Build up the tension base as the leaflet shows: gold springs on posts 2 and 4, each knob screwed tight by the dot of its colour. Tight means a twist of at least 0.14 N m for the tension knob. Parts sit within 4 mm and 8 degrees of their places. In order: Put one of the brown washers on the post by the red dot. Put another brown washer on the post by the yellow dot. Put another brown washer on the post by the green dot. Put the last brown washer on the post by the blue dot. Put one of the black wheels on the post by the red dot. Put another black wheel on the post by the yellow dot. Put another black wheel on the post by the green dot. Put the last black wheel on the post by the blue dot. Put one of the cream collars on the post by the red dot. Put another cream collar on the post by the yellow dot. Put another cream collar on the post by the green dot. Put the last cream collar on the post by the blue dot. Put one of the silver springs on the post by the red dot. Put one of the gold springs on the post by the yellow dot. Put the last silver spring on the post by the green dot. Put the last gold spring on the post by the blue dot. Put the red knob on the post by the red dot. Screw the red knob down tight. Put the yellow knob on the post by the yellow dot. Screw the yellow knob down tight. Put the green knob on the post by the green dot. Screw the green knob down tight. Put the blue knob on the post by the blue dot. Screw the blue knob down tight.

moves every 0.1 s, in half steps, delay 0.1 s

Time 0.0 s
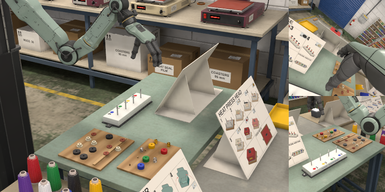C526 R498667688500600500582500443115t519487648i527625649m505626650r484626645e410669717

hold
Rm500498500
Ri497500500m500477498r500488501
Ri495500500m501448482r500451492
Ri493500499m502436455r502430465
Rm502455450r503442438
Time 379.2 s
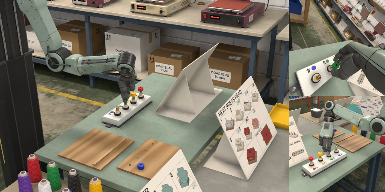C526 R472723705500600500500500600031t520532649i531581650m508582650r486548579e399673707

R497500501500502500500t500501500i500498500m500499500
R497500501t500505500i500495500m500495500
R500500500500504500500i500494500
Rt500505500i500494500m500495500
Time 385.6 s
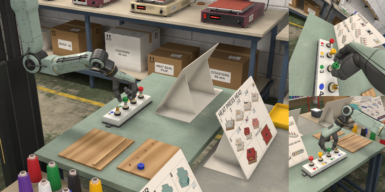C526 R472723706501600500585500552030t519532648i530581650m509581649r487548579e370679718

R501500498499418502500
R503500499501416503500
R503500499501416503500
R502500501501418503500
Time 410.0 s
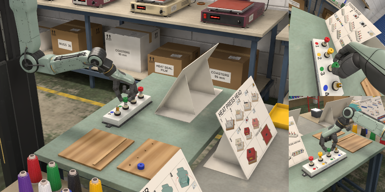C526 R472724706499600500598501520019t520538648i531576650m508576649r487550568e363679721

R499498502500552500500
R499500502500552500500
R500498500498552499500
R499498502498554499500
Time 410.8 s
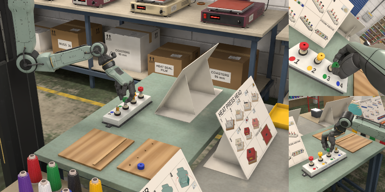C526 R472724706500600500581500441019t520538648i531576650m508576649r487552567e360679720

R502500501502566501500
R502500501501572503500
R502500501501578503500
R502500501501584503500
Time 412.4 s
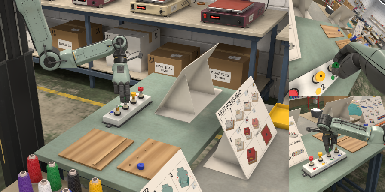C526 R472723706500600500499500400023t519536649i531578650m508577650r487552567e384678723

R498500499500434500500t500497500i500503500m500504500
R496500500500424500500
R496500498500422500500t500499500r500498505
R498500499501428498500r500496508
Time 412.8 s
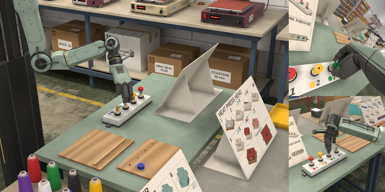C526 R472724706499600500540500408029t519533649i531581650m508581650r487552567e372679721

R498500499501434498500t501499500r500497508
R498500499499438497500m501500500r500499507
R499500497499442497500
R499500497501446498500r500500503
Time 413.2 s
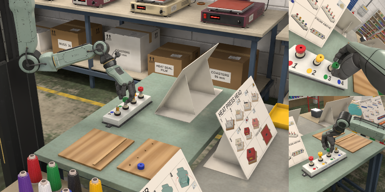C526 R472724706499600500580501440030t520532649i531581650m508581650r487548577e360679720

R498500499501446498500
R501500498501446498500
R501500498501448498500
R501500498500448500500
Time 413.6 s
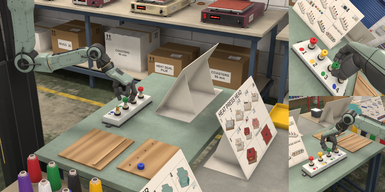C526 R472724706500600500598500479030t520532649i531581650m509581650r487548579e357679721

R499500497500446500500
R501500498502444501500
R501500498502442501500
R501498498500436500500
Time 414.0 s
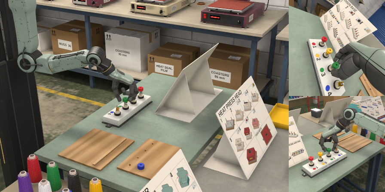C526 R472724706500600500598500520030t520532649i531581650m509581650r487548579e362679721

R501500498500432500500
R501500498500450500500
R501500498501478503500
R498500499501496503500
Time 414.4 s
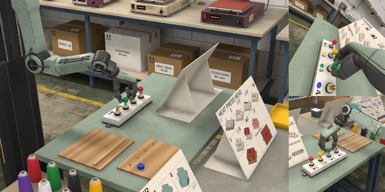C526 R472723705501600500579499561030t520532649i531581650m509581650r487548579e373679717

hold
Rt500501500i500499500m500499500
Rt500504500i500495500m500495500
R500502500500502500500t500505500i500494500m500495500
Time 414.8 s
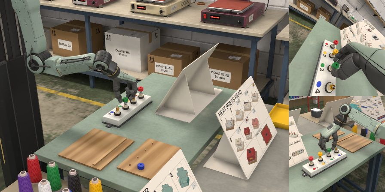C526 R472723705500600500578500562030t520532649i531581650m509581650r487548579e374679717

R500502500500504500500t500505500i500494500m500495500
Rt500504500i499500500m500500499
R498500499499504502500t500502499i499497499m500498499
Rt501512496i499492497m499493497r500500498
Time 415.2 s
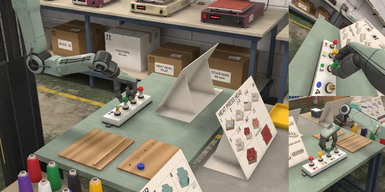C526 R472724706500600500579500561022t520536649i531577651m509577650r487548579e373679717

R500500500500504500500t502521493i498486496m499487496r500500496
Rt503526491i498484495m499486494
R500498500500502500500m499487495r500500496
R498500499500504500500r500500497
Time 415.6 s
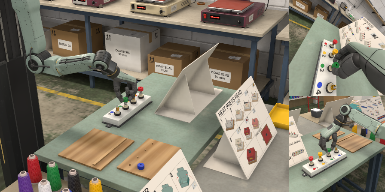C526 R472724706500600500581500559018t520538648i531575650m508575649r487548576e372679717

R500500500500524500500m500488495r500500497
R500498500500550500500r500501497
R499498502498562499500
R497500501498562499500r500501497
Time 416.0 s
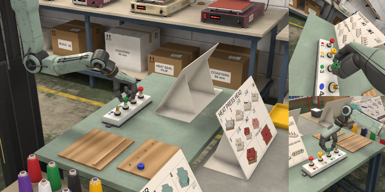C526 R472724706499600500591501542018t519538648i532575650m508575649r487549572e368679719

R497500501501558498500
R500500500501556498500r500501498
R500498500498556499500
R498498499498554499500t508525491m499487495r500502498
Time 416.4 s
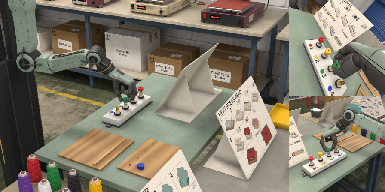C526 R472724706500600501600500498017t516538648i532574650m508576649r487550569e359679722

R500498500500554500500
R500498500500554500500
R498498499499556502500t511525491m499486494
R498500499499560502500
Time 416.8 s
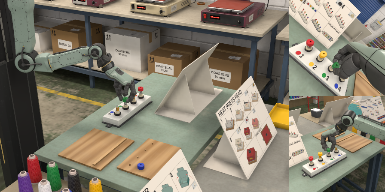C526 R472724706500600500591500458017t514539647i532573649m508576650r487552567e357679721

R500500500500560500500
R500498500500540500500t514524492i496488496
R498498499499516502500
Rt518524492i496488496
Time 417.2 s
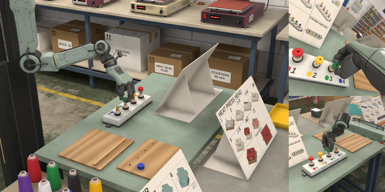C526 R472724707501600500568500427015t511540647i533572649m508576650r487552567e363679720

hold
Rt514521493i497489496m500488495
Rt507509498i498495498m500495498
Rt500499500i499500500m499500500
Ri500501500m499500500
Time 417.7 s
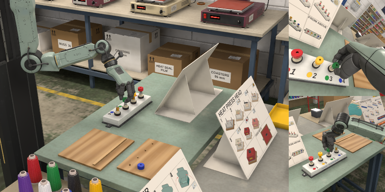C526 R472724706500600500568500426016t511539647i533573650m508577650r487552567e363679720

R498498499502502501500t501499500m500501500
Ri500500499
Rt500498500i499501500m500503500
Rt502493501i499506500m500506500r500499502
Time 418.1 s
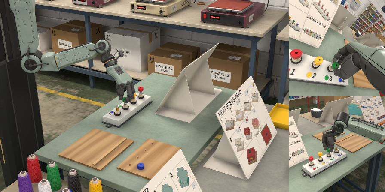C526 R472723706500600500567500426020t511538647i533576650m508578650r487552567e364679720

R500500500t505492501i499508500r500498506
Rt506494501i498506500r500499506
Rt505498501i499502500m501500500r500499507
Rt504499500r500499506
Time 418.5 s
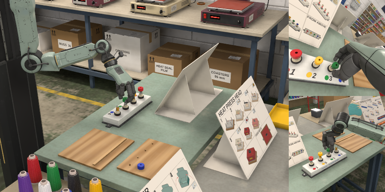C526 R472723706500600500567500426034t516530648i531583650m508583650r487550573e364679720

Rt502500500i500499500r500498505
Rr500499503
Rt501500500
R500498500r500500501
R500496500
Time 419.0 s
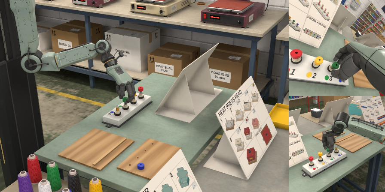C526 R472723706500600500567500426034t519530648i531582650m508583650r487548579e364679720

R500494500
R500492500
R500488500
R500482500
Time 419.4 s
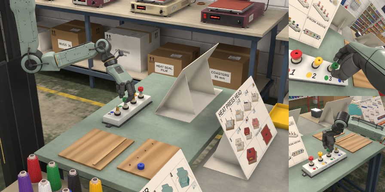C526 R472722706500600500567500426034t520530648i531582650m508583650r487548580e364679720

R502480483
R507480461
R511484436
R513490414
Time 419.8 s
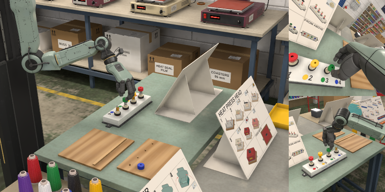C526 R472718702500600500567500426034t520530648i531582650m508583650r487548580e365679720

R514496404498502499500
R517498398
R516500396
R516502396
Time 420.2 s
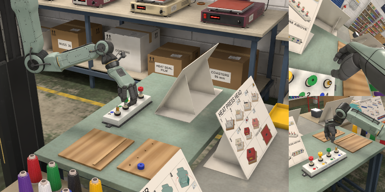C526 R476717682500600501566501425034t520530648i531582650m508583650r487548580e371679719

R516504396
R516506396498502499500
R516508396
R518508396
